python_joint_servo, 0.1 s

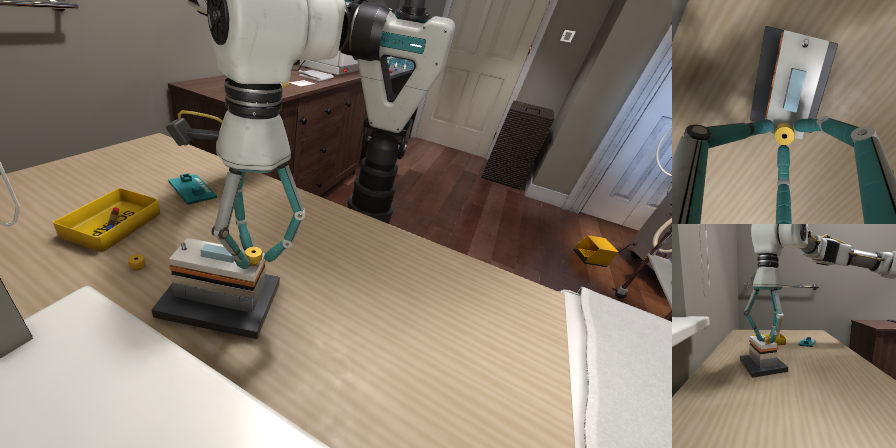R joints 107 16 -99 74 101 -87 -118, 711 -33 894, 0 0 -100, -100 8 0, 29, tips 0 -21 199, 18 11 199, -19 10 200. Torso joints 257. Base. Camera 1042 172 1214, -80 -22 -55, -35 93 14
arm.servo_j([1.862, 0.272, -1.728, 1.284, 1.757, -1.512, -2.066])
arm.gripper.move(0.029)
arm.move_thumb(0.000, -0.021, 0.199)
arm.move_index(0.018, 0.011, 0.199)
arm.move_middle(-0.019, 0.010, 0.200)
torso.move(0.257)
base.move(0.000, 0.000, 0.000)

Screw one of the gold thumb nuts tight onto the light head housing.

arm.servo_j([1.846, 0.274, -1.703, 1.284, 1.737, -1.529, -2.665])
arm.gripper.move(0.026)
arm.move_thumb(0.000, -0.019, 0.199)
arm.move_index(0.016, 0.010, 0.199)
arm.move_middle(-0.016, 0.009, 0.200)
